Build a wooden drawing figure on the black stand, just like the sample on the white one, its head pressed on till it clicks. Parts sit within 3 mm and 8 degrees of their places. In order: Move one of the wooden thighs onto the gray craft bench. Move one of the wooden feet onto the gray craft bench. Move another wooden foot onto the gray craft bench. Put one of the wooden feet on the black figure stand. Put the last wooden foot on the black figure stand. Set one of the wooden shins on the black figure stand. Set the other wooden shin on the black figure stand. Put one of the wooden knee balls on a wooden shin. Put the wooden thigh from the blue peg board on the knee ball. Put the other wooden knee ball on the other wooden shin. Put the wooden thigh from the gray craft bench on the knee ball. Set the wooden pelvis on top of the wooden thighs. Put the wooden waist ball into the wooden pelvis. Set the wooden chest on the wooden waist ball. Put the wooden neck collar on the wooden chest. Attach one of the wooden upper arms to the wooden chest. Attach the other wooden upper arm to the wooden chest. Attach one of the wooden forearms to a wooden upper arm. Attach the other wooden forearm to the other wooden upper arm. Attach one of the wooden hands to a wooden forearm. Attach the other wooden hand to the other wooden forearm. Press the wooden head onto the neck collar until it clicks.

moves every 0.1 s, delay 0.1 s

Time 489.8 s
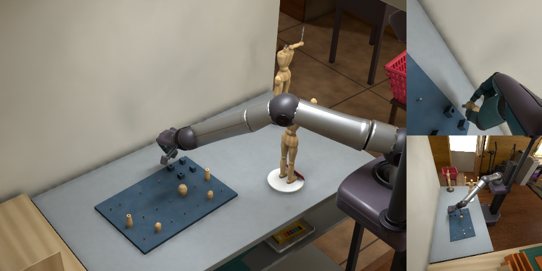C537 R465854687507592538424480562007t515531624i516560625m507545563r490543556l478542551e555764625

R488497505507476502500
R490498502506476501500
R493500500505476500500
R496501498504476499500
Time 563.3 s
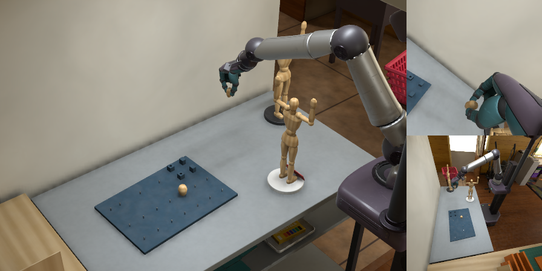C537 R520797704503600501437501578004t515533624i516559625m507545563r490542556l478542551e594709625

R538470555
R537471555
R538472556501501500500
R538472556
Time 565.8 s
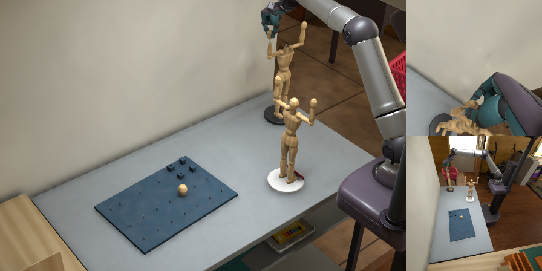C537 R557775761504600503439500579004t516534624i515560626m507545563r490542556l478542551e610720658

R502499499500498500500t500513496i503485495
R502500498501495500500
R502501498501493500500
R502503498
R502505499
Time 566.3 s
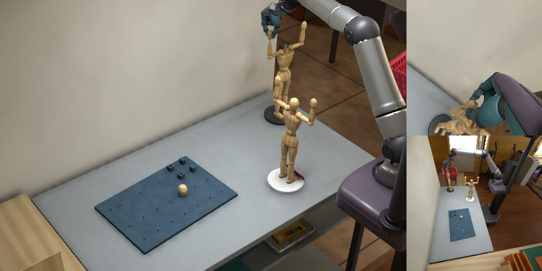C537 R557775760504600504435500576004t516533624i517560626m507545563r490542556l478542551e611720658

R501506499e497501500
R501507499
R501506499
R501506500
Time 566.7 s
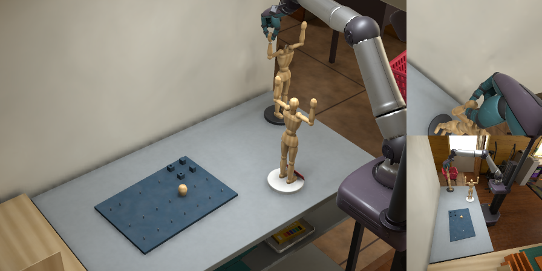C537 R557778760504600504434500575004t516533624i517560626m507545563r490542556l478542551e611720658

R502506500
R502506499
hold
R501501499
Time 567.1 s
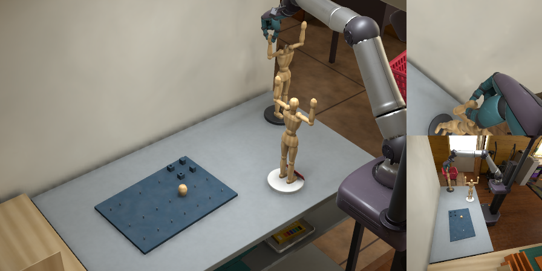C537 R558780760504600503434500575004t516533624i517560626m507545563r490542556l478542551e611720659

hold
hold
Rt500507498i500493498
R501498499t501500500i500499500
Rt500498500i500502500
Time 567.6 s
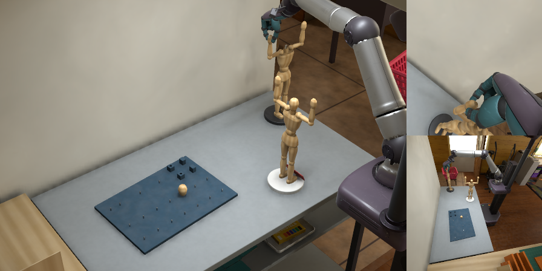C537 R558780760504600504434500575004t516533624i516560626m507545563r490542556l478542551e611720659

R501496499t500496500i500504500
R500491499t500490500i500511500m500500502r500499502l500499501
R500486498t499479500i499522499m500497504r500497503l500499504
R500488498t499477500i499524499m500498507r500499506l500499503
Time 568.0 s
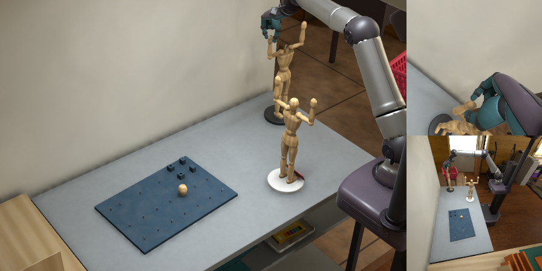C537 R557778760504600504434500575016t516525625i516569626m507544564r490542557l478541552e611720659

Rm500499507r500499504l501499505
Ri500506500m500501506l500500503
Ri500501500m500501504r500500502l500500503
R501499499r500500502
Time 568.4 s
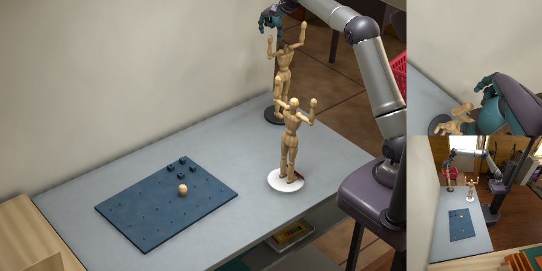C537 R557776760504600504434500575045t515505624i515589625m507543572r490540562l478540557e611720658

Rr500500502
Ri500501500m500500501
Rt500496501i502506501m499501512
Rt500490500i505508501m498510532r500500501l501500501
Rt500486499i506513499m499538546
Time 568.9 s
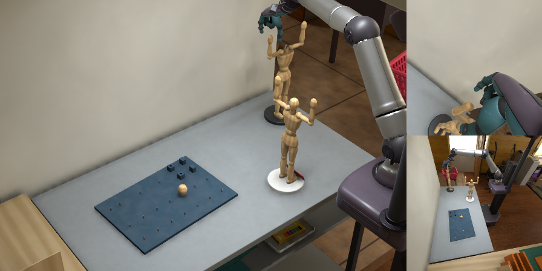C537 R557776760504600504434500575051t515502625i516593626m506543582r490540564l478540558e611720658

Rt500488498i506509499m501559536r500500501l501499501
Ri504508498m502544516r500500501
Ri502503499m501525501
Rm500511500
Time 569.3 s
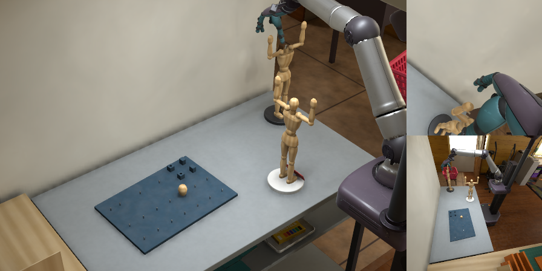C537 R557776760504600504434500575096t515489623i523605625m506598625r490540566l479539559e611720658

Rm500507500
hold
hold
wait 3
R500492498t500511501i500490501m500493500
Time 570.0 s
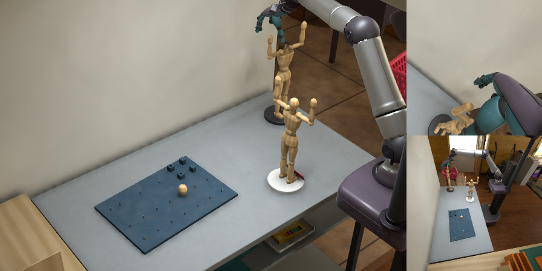C537 R557776760504600504434500575096t515488623i524606624m506607625r490540566l479539559e611720658

R498486495t500516501i500484501m500488500
R491488485t500514501i500486501m500488500
R482498473500500501500t500512500i500488500m500488500
R472512460500501501500t500513500i500488500m500488500
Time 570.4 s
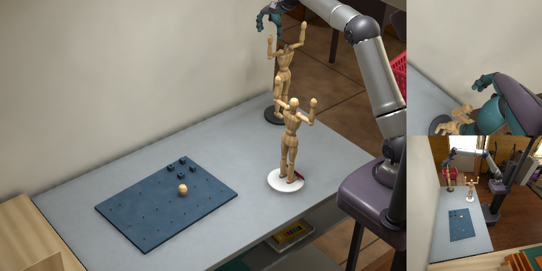C537 R556773758504600504434500575073t515504624i524589626m506594625r490540566l479539559e611719657

R466522452499501501500t500513500i500489500m500488500
R463529447499501501500t500510500i500494500m500488500
R462532447499501501500t500502500i500495500m500490500
R463533447499502501500t500502500i500496500m500495500
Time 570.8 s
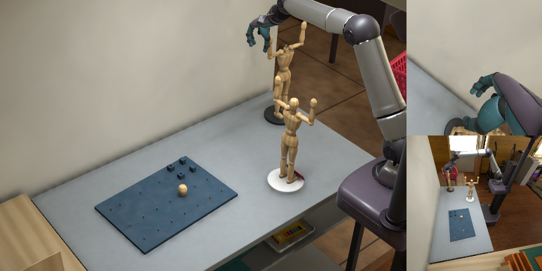C537 R544780742502600503435499576045t515518625i524577626m506578625r490540566l479539559e608713648

R463534447t501500500i500498500m500499500
R463535447t501507499i500497499m500498499r500500499l500500499
R464536448499501501500t500502500i500498500m500498500r500501500l499500500
R464537448499501501500t500506499i500496499m500496499r500501499l500500499
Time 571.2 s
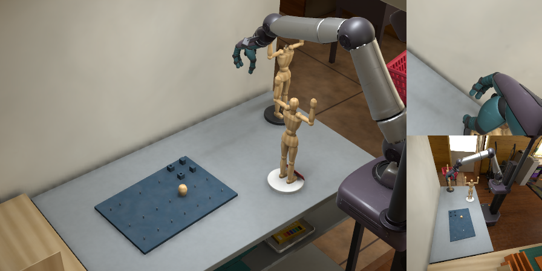C537 R531792725502600502436500577038t515521624i524573625m506574625r490540565l479539559e602711639

R464537449499502501500t500498500i500501500m500500501r500500501l500500501
R464538448499502501500t500498500
R464538449
R465538449499501501500
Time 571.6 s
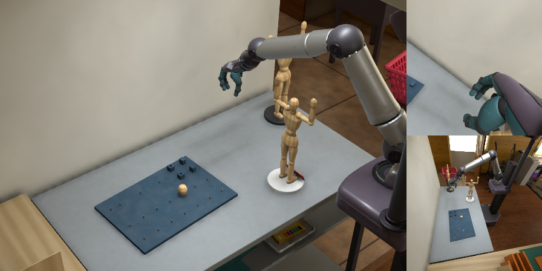C537 R518805708501600501438500578038t515521624i524573625m506574626r490540566l478539560e593712631

R465539450499501501500
R465539450499502501500
R465540450
R465540450500501501500
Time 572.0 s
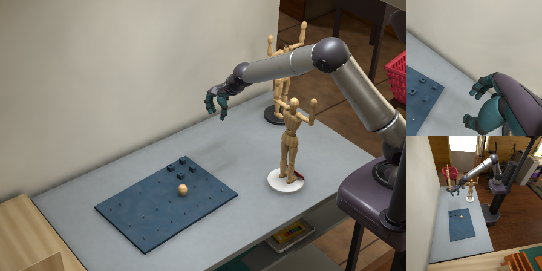C537 R506818692500600499439500579038t515520624i524574625m506574626r490540566l478539560e582717623

R466540450500501501500
R466541451499501502500
R466542451499502502500
R466543452
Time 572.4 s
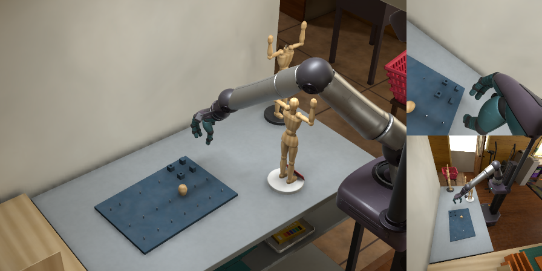C537 R494832675499600499440500580038t515520624i524574625m506574626r490540566l478539560e571726611

R467543452
R469544454499501501500
R472544459
R479540470
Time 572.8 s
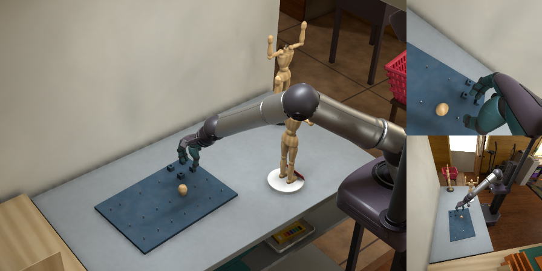C537 R483847660498600498441500581038t515520624i524574625m506574626r490540566l478539560e561740600

R488534481
R495521491
hold
hold
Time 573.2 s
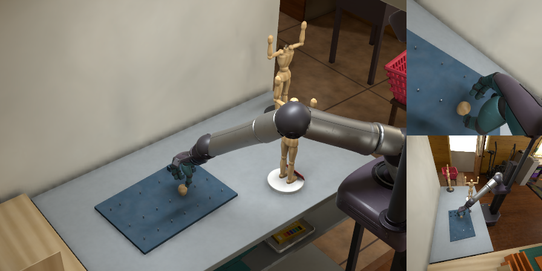C537 R478857653497600498442500581038t515520624i524574625m506574626r490540566l478539560e556751595

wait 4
R502499501
hold
hold
hold
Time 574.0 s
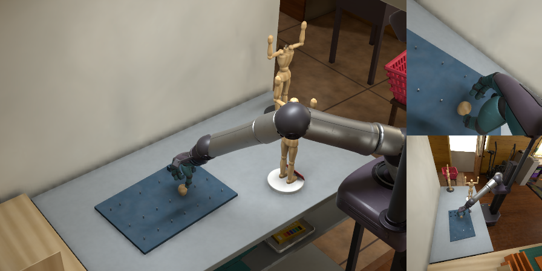C537 R478858654497600498442500581038t515520624i524574625m506574626r490540566l478539560e556751595

R501498500
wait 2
R501507500
R501516500500501500500
R502523500
R502523500
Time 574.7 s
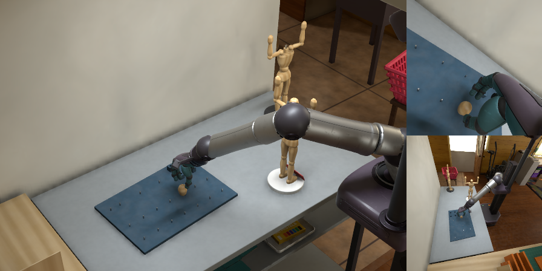C537 R478859654497600498442500581038t515520624i524574625m506574626r490540566l478539560e556753595

R502516500
hold
R501501500
hold
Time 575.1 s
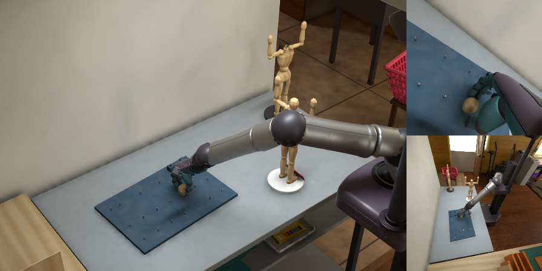C537 R478866654497600498442500582038t515520624i524574625m506574626r490540566l478539560e554758595

hold
Rt500504500i500496500m500494499
hold
Rt500504500i500496500m500495500
Rt500503500i500496500m500496500
Rt500503500i500496500m500496500
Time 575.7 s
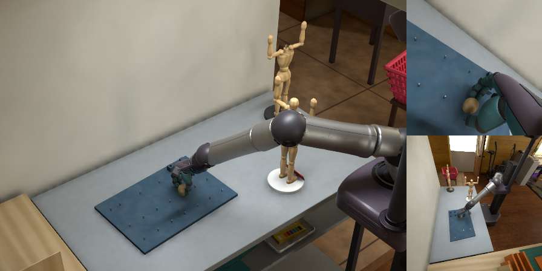C537 R478866654497600498442500582030t515524624i524570625m506568625r490540566l478539560e554758595

Rt500503500i500496500m500495500
Rt500499500i500496500m500498500
Rt500505499i500499500m500498499
Rt501519495i499494498m500493497r500500497l501500498
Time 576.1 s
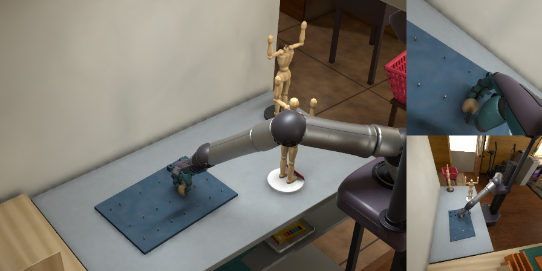C537 R478866654497600498442500582025t515525624i524566625m506564626r490540566l478539560e554758595

Rt503531489i498488496m500487494
Rt503532488i498485495m499485493r500500497l501500497
Rt503531488i498484495m499483493r500500497l501500497
R501493500r500500497
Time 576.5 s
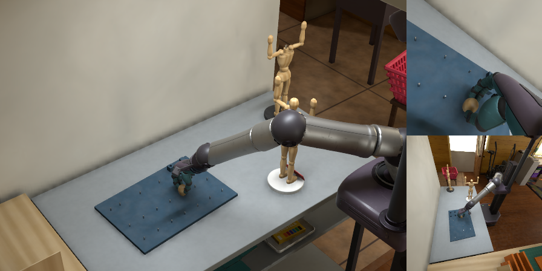C537 R478866654497600498442500582021t515529624i524565625m506564625r490540563l479539558e554758595

R501483500r500500497l500500498
R502466501m499483492r500500497l500500498
R505449504
R509438509t504531487r500501497l500501498
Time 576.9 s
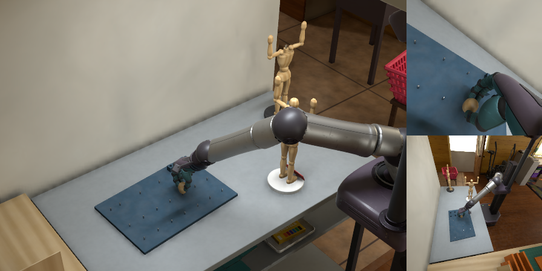C537 R478862654497600498442500582021t515528624i524564625m506564625r490540560l479539555e555754595

R514433515
R518432520500501500500
R521433525r499501499l500501499
R525436529
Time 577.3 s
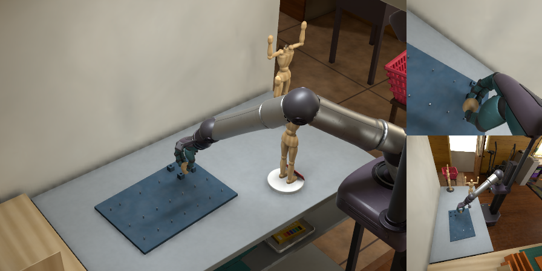C537 R481841658497600498442500582021t515529624i524565625m505564625r490541557l479540552e562739597

R528438533
R530441535500501500500r500502499l500501499e529464517
R532443538
R533446540
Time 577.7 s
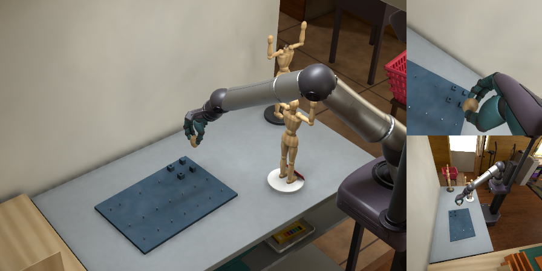C537 R490820668497600498443500582021t515529624i524565625m505564625r490542556l478541552e572724603

R535448541
R536450543
R537451544500501500500
R537453545
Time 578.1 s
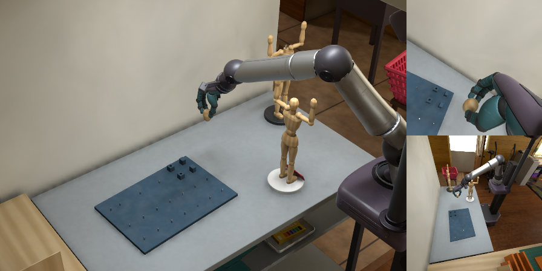C537 R501803682497600498444500583021t515529624i524565625m505564625r490543556l478542551e583714610

R538455546
R540457547500501499500
R541459548
R541460549
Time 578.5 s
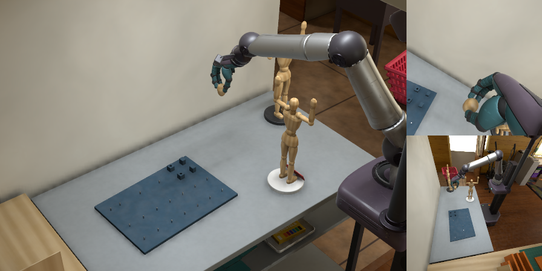C537 R513788697497600498444500583021t515529624i524565625m505564625r490543556l478542551e592708617

R541462550
R542464551
R543466552500501501500
R544469553
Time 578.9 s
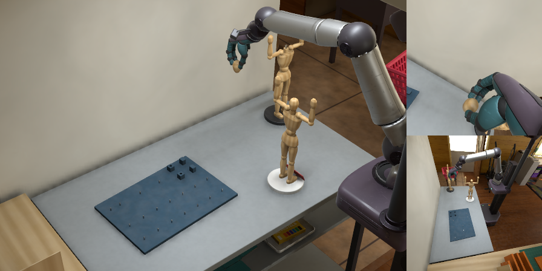C537 R526775713498600498445501583021t515529624i524565625m505564625r490543556l478542551e599706624

R545471553
R545474554500501500500
R546477554
R546481555
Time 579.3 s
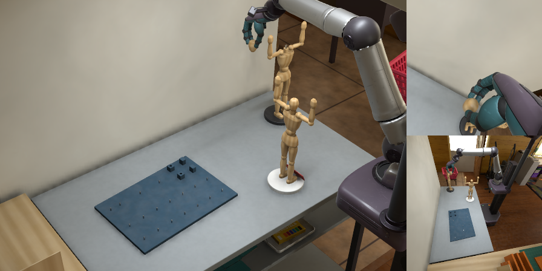C537 R541766731497600498446500584021t515529624i524565625m505564625r490543556l478542551e604707634

R547485556
R547491557t503530488i497484494e508523543
R547498557501501500500
R546510555
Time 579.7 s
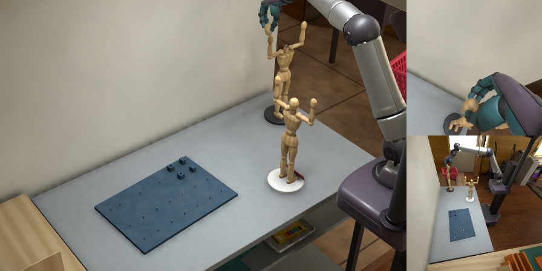C537 R556760750497600498446501584021t515529624i524565625m505564625r490543556l478542551e607713647

R543522552
R538536544500501500500
R529549534
R519553522
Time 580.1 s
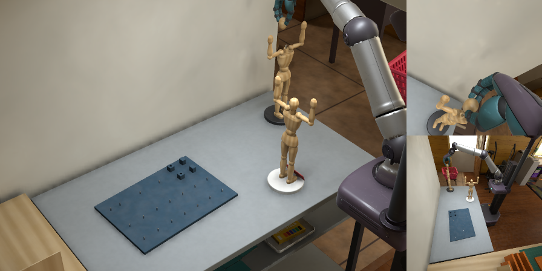C537 R570766767498600498447500585021t515529624i523565625m505564625r490543556l478542551e611723661

R511547511
R505533504
R502518500
hold
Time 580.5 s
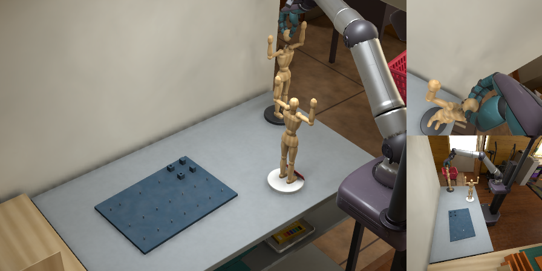C537 R575782773497600498447501585021t515529624i523565625m505564625r490543556l478542551e613727666

hold
hold
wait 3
Rt502530488
hold
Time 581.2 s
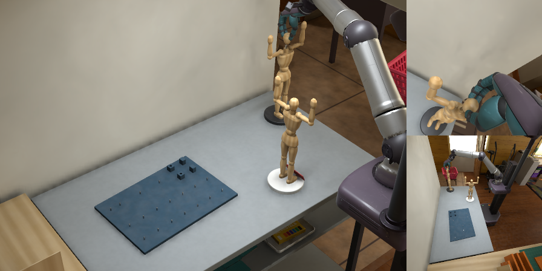C537 R575784773497600498447500585021t515529624i523565625m505564625r490543556l478542551e613727666

hold
R500500499
R499501499500500501500
R498502499
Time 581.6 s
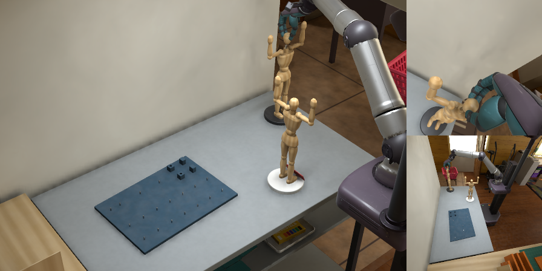C537 R575784773497600498447500585021t515529624i523565625m505564625r490543556l478542551e613727666

R499504498
R500505499
R500506499
R501505499
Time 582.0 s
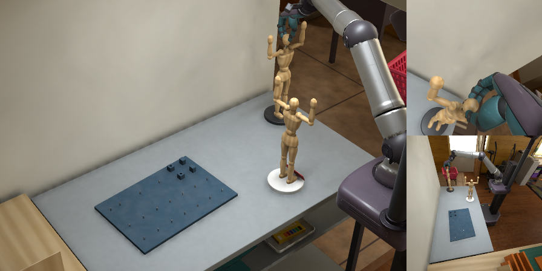C537 R574785773497600498447500585021t515529624i523565625m505564625r490543556l478542551e613727666

hold
hold
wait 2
R500503499
R500506498
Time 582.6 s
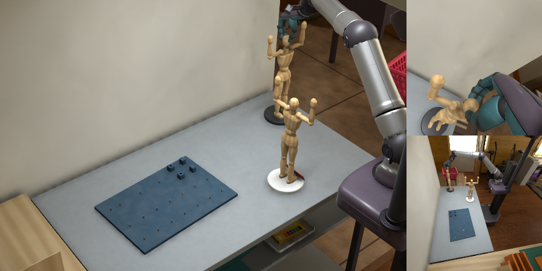C537 R574787773497600498447500585021t515529624i523565625m505564625r490543556l478542551e613727666

R500509498
R500511499
R500511500
R500513500500500500500
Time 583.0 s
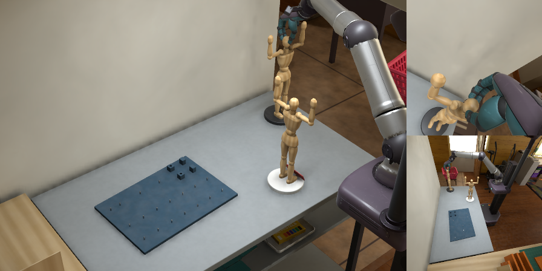C537 R574788773496600498447499585021t514529624i523565625m505564625r490543556l478542551e613727666

R501514499
R501514499
hold
hold
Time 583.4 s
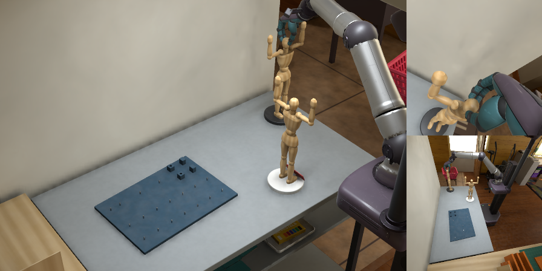C537 R574789773496600499448499585021t514528624i523564625m505564625r490543556l478542551e612728666

R501506499
R501502499
R501501499
hold
hold
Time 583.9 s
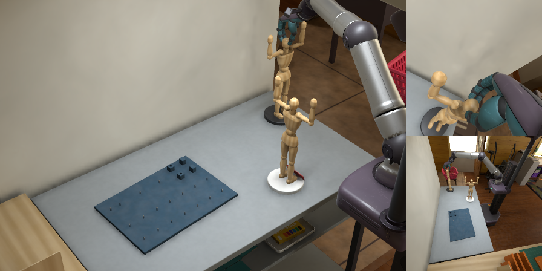C537 R574789773497600498447499585021t514528624i523564625m505564625r490543556l478542551e612728666

hold
R501501499t502527490i499486495m500484492
R501500499t501513497i499494498m501493497
Rt500499500i500501500m500501500
R500499499t500498500i499503500m500503500
Rt500496500i500504500m499504500
